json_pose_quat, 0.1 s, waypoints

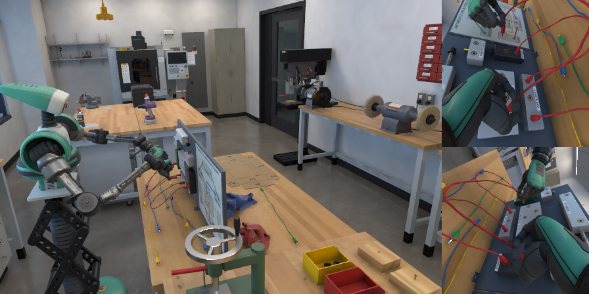R 549 -143 195, 52 13 -85, 2 99 16, 0, tips 16 36 105, 19 50 108, 7 45 63, -10 43 56, -22 42 51. L 559 96 172, 60 5 -80, -27 95 -15, 0, tips 18 -37 106, 19 -51 108, 6 -45 63, -10 -43 56, -22 -42 51. Base. Camera 374 -1691 854, 27 91 -31, 96 -29 -4
{"right": {"position": [0.549, -0.143, 0.195], "rotation": [0.266, 0.030, 0.960, 0.077], "gripper": 0.000, "thumb": [0.016, 0.036, 0.105], "index": [0.019, 0.050, 0.108], "middle": [0.007, 0.045, 0.063], "ring": [-0.010, 0.043, 0.056], "little": [-0.022, 0.042, 0.051]}, "left": {"position": [0.559, 0.096, 0.172], "rotation": [0.319, -0.154, 0.935, -0.026], "gripper": 0.000, "thumb": [0.018, -0.037, 0.106], "index": [0.019, -0.051, 0.108], "middle": [0.006, -0.045, 0.063], "ring": [-0.010, -0.043, 0.056], "little": [-0.022, -0.042, 0.051]}, "base": [0.000, 0.000, 0.000]}

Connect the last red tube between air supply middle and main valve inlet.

{"right": {"position": [0.577, -0.139, 0.185], "rotation": [0.264, -0.016, 0.960, 0.095], "thumb": [0.018, 0.044, 0.102], "index": [0.021, 0.041, 0.101], "little": [-0.022, 0.042, 0.052]}, "left": {"position": [0.586, 0.070, 0.143], "rotation": [0.317, -0.078, 0.943, -0.056], "thumb": [0.018, -0.045, 0.102], "index": [0.021, -0.043, 0.103], "ring": [-0.011, -0.043, 0.056], "little": [-0.021, -0.041, 0.053]}}
